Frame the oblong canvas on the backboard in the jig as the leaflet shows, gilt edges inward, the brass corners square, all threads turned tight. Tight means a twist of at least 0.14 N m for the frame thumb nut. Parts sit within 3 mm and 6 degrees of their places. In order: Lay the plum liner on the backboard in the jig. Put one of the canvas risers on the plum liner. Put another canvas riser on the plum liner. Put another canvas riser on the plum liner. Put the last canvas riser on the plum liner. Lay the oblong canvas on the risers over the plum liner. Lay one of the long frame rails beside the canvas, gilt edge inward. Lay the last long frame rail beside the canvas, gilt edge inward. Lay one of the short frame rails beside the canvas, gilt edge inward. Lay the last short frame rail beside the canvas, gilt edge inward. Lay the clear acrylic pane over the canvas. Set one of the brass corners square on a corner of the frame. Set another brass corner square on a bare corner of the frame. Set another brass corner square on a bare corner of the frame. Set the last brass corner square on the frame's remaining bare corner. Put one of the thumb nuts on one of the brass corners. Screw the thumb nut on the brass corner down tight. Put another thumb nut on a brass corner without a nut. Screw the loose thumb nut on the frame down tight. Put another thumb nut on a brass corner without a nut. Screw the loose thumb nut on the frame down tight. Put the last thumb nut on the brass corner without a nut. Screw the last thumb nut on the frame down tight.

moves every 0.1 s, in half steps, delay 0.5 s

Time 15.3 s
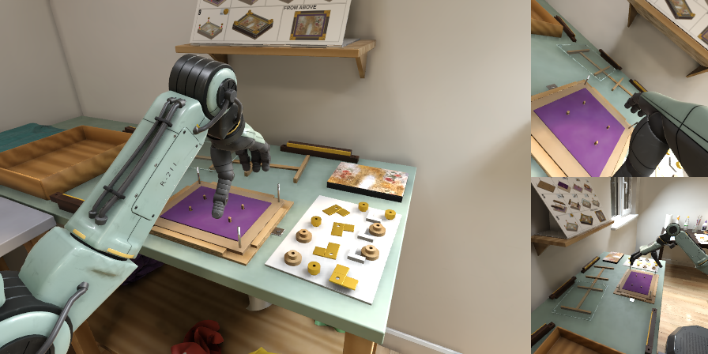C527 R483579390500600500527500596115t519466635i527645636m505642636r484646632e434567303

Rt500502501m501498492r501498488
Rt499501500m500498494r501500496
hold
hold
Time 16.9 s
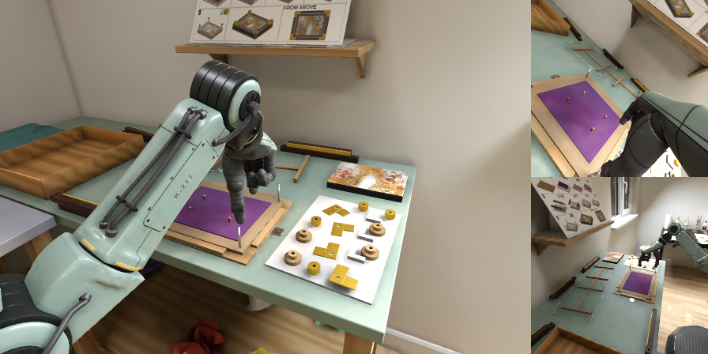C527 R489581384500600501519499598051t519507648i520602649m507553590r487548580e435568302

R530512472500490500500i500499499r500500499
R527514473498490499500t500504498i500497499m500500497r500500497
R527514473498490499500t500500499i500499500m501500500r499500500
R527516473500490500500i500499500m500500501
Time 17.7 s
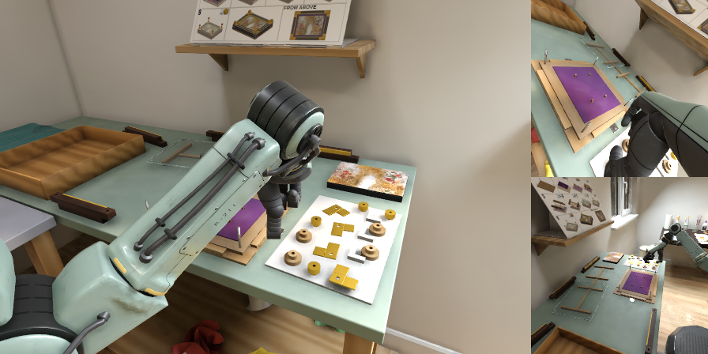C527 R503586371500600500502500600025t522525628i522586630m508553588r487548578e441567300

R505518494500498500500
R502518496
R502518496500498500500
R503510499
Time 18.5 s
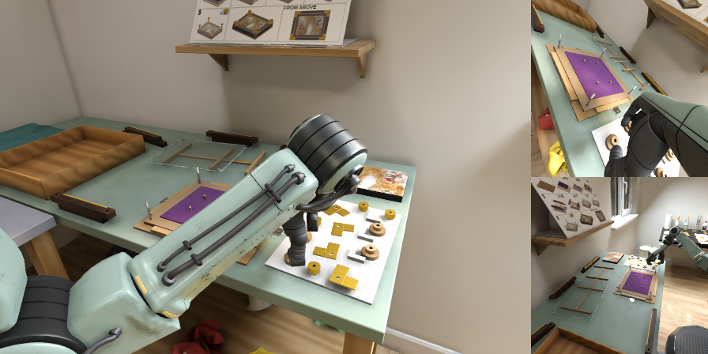C527 R509594364500600500494500600025t522526629i522587631m508553590r487548579e443566299

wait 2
R500518500
R500534500
R500536500
R500526500
R500514500
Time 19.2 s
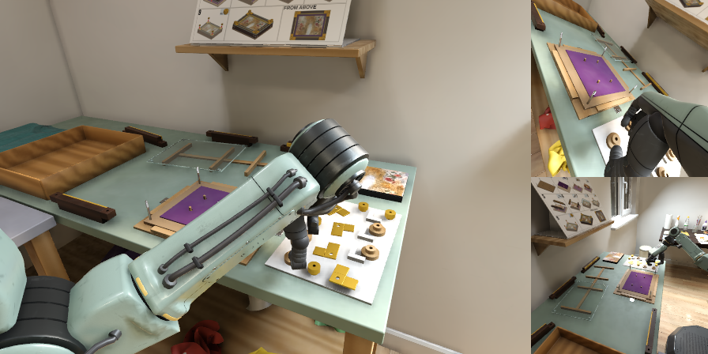C527 R509595364500600500494500600025t522526629i522587631m508553590r487548579e443566299

hold
hold
Rt500504500i500497501
Rt500505500i500495501
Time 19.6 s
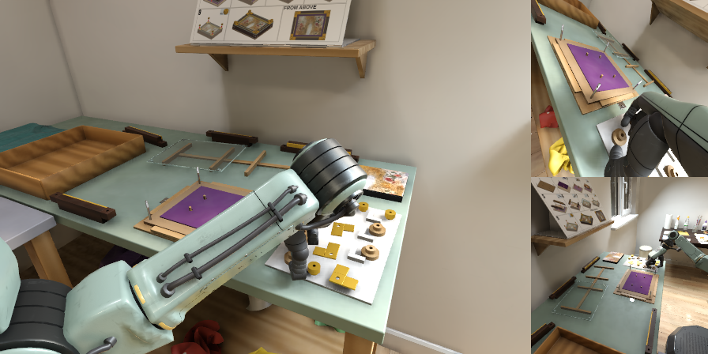C527 R509601364499600500494500600025t522526629i522587631m508553590r487548579e442567299

hold
Ri500495500
Rt500502500i500495500
Ri501495500
Rt500503499i500498500
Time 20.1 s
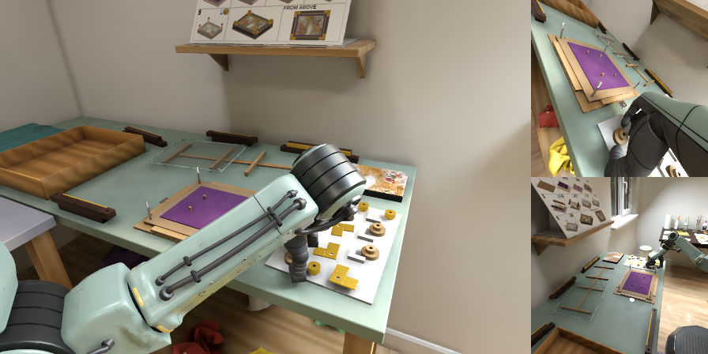C527 R509602364500600500494500600022t522528629i523585630m508553590r487548579e442567298

Rt500500499m500500499
Rt501503498i501496498m500500496r500500497
Rt501505498i501494498r500500496
R498490499m500500496
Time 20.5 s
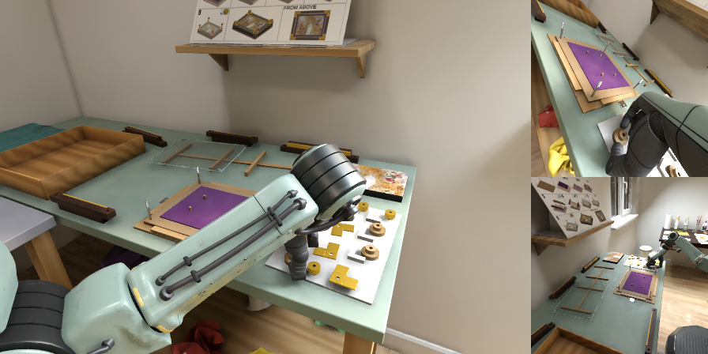C527 R509602364500600500494500600016t522531629i523580630m508553590r487548579e442567298

R497468501t501506498i501493498m501500496r500500497
R485448512t500507498i501493498r500500497
R461440529m500500496r500500497
R439444545t500507497m500500496r500501497
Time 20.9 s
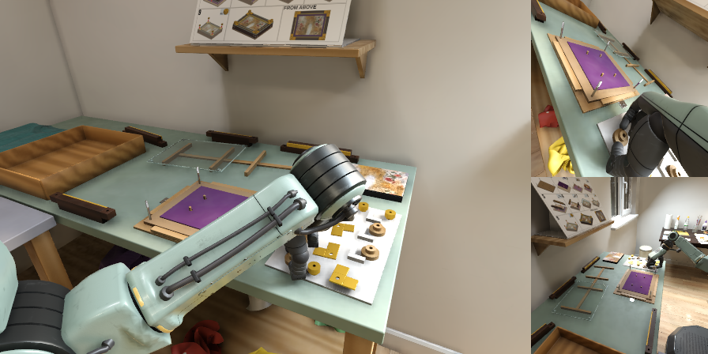C527 R509602364500600500494500600014t522532628i523578630m508553588r487549579e442567298

R423458555i501493498r500501497
R415470558m500500497r500501497
R412478559
R413480562m500501498r500501498
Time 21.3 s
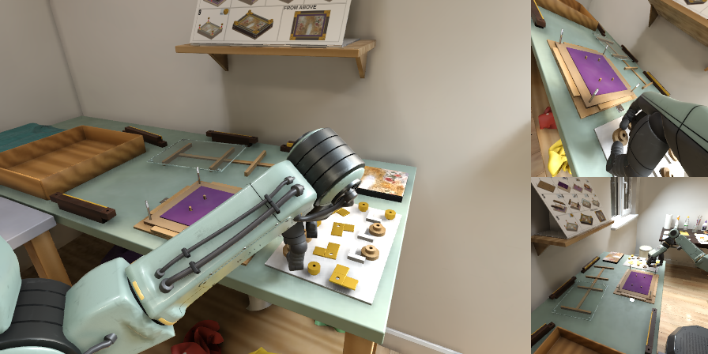C527 R507594366500600500494500600013t522533629i524578630m508553582r487549573e442567300

R412482563
R412486563
R412490563t501507497m500501499r500501499
R417506559
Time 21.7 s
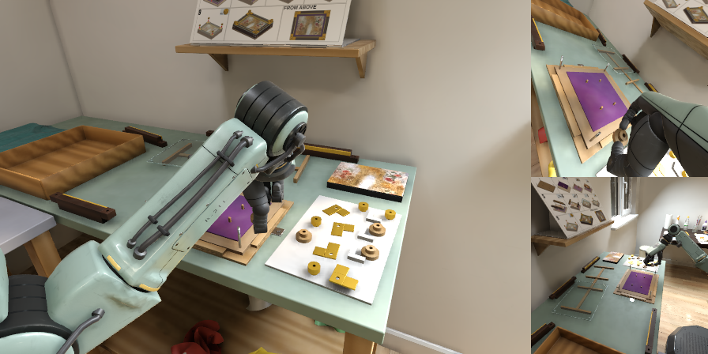C527 R492586377500600499494501600013t522533629i523578630m508553578r487550570e438567301

R422532553
R442552540
R470560521
R492546507
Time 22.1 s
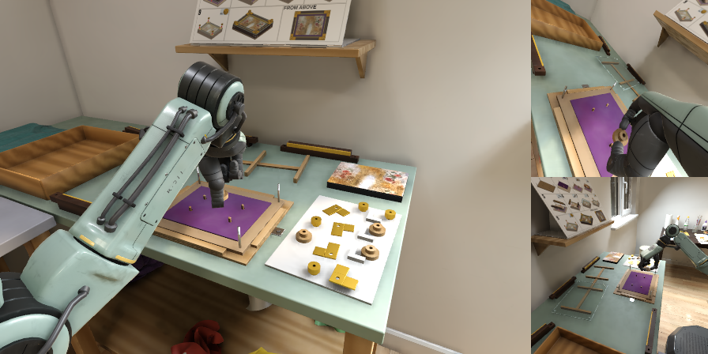C527 R470582393500600499494501600014t522533629i523578630m508554577r487551568e433567304

R500522500
hold
hold
hold
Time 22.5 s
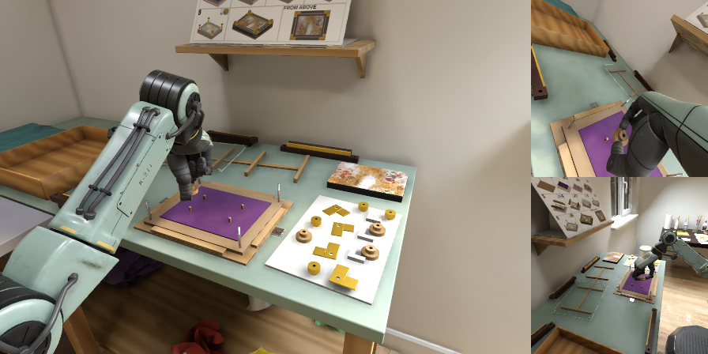C527 R455589403500600499494501600014t522533629i523578630m508555576r487551567e429568302

R502500501
hold
hold
hold
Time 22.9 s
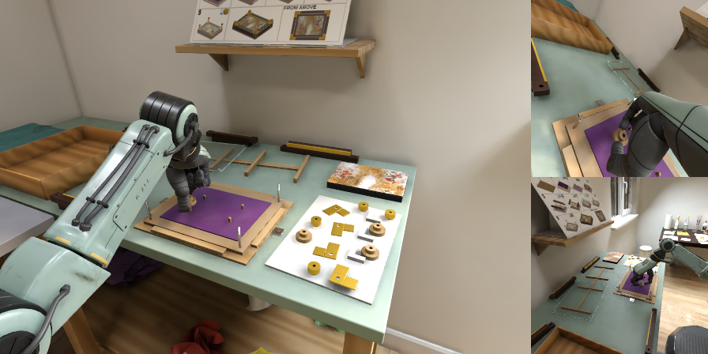C527 R455594403500600500494500600014t522533629i523578630m508555576r487551567e429568301

R500502500
R502506501
R502508501
R500510500501500498500
R500510500
R500508500
R500508500
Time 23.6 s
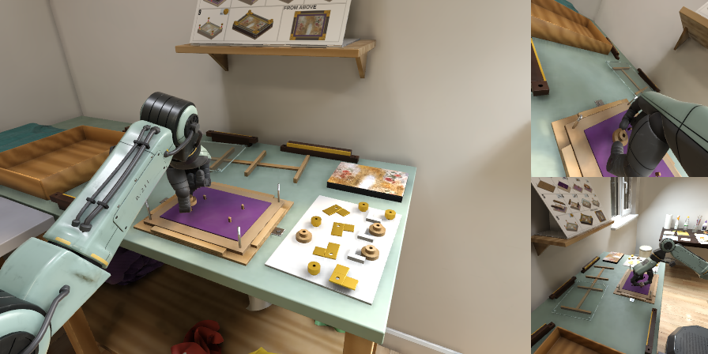C527 R455594404500600500494500600014t522533629i523578630m508555576r487551567e429568301

R500508500
R500510500
R500510500
R500508500
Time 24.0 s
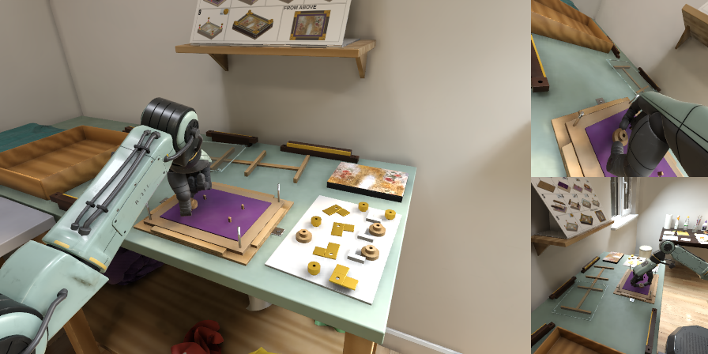C527 R455596404501600500494500600014t522533629i523578630m508555576r487551567e428568300

hold
hold
hold
Rt500504499i500496499
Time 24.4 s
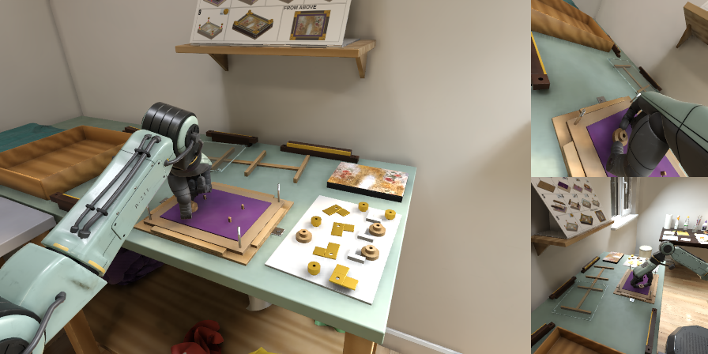C527 R455598404501600500494500600014t523533629i524577630m508555576r487551567e428568299

Rt500501500i500499500
Rt500499500i500501500
hold
Rt500498500i500501500
Rt500498500i500501500
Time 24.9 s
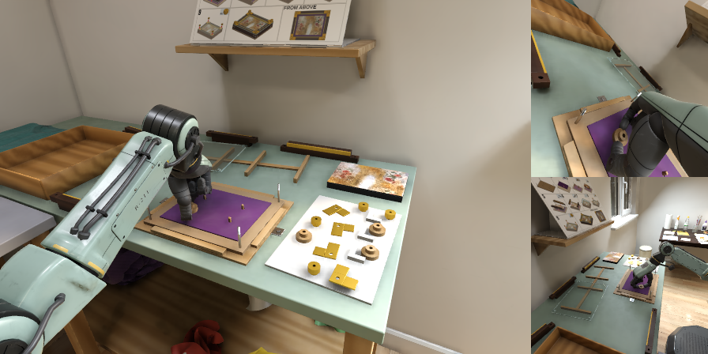C527 R455599404501600500494500600014t523533629i523578630m508555576r487551567e428568299

Rt500494500i499505500m500500501r500500501
Rt500493500i499509499m500499506r500498506
Rt500496499m500499507r500499506
Rm500500507r500499507
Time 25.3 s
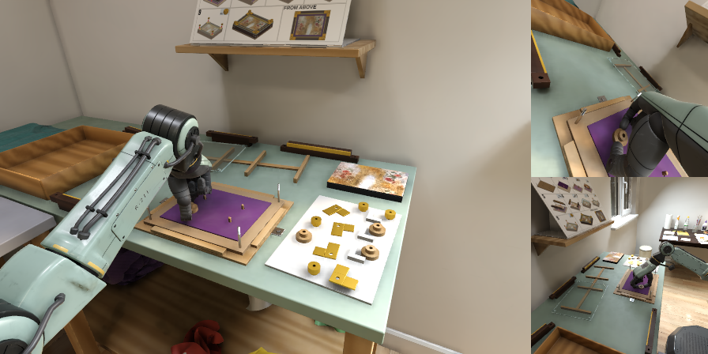C527 R455599404501600500494500600016t523532629i523579631m508555576r487551567e428568299

R508488497i500500501m500500507r500499506
R522466491500502500500m500499506r500498505
R549458482500504500500t500501500i500499500r500499503
R577468472500506500500
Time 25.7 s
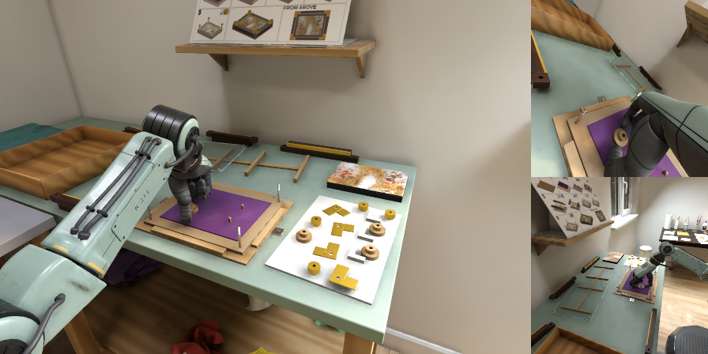C527 R455599404501600500494500600026t523525629i522587630m508553581r487550572e428568299

R594478464499508502500m500500501r500500501
R602482462497510501500
R602486462498508499500
R599486463498508499500
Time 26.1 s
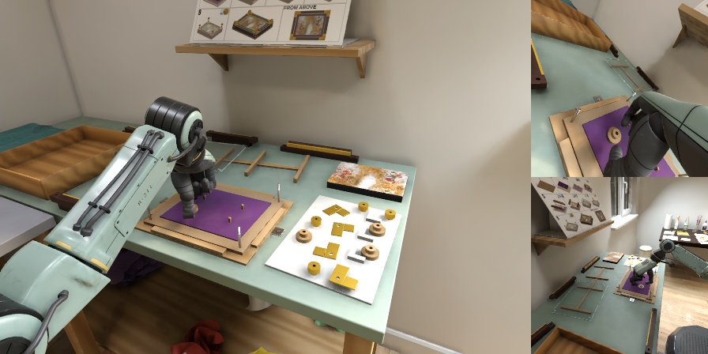C527 R459594402501600501495499600026t522525628i522587631m508553588r487548579e428568300

R599486463498508499500
R600488461498508499500
R599498463498510499500
R598510464499510497500
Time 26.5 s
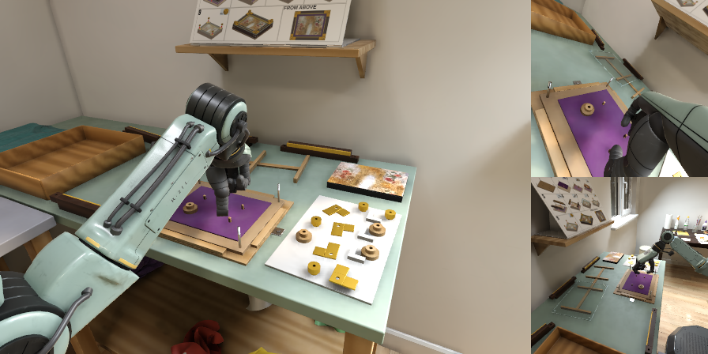C527 R482589393500600501501499600025t522526629i522587630m508553589r487548580e435567303

R578526470499506497500
R545542482
R516540495
R502520501
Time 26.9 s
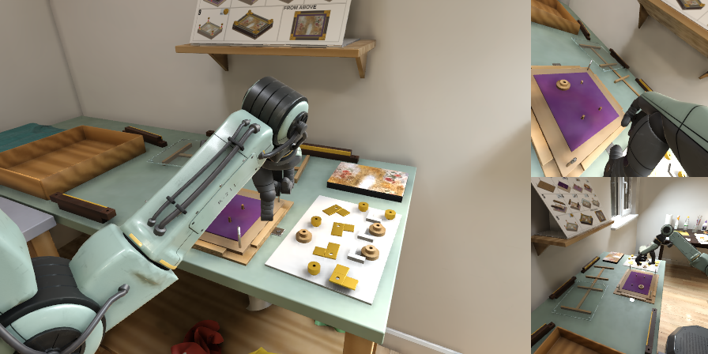C527 R504587384499600500508500600025t522526629i522587630m508553589r487548580e445565306

hold
R500500500500502500500
hold
hold
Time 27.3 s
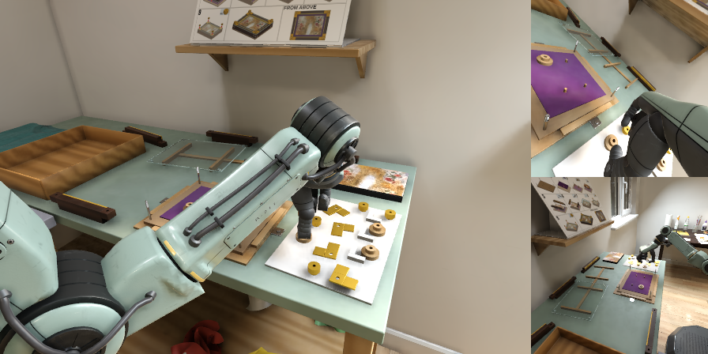C527 R516593380499600500511500599025t522526629i522587630m508553589r487548580e449564306

hold
hold
R500518500
R500534500
